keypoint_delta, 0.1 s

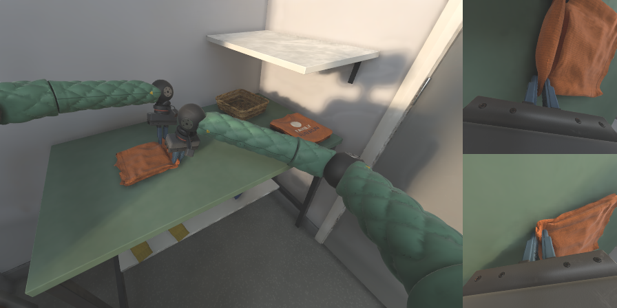R -211 490 559, -41 91 6, -77 -31 -55, 9. L -299 490 681, -10 92 -37, -77 -30 -55, 11. Base. Head 3 39. Camera 510, 0 64 77, 100 0 0

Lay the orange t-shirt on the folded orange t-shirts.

R496490497502499501509503506 L497490497507504506500499501 B500500500
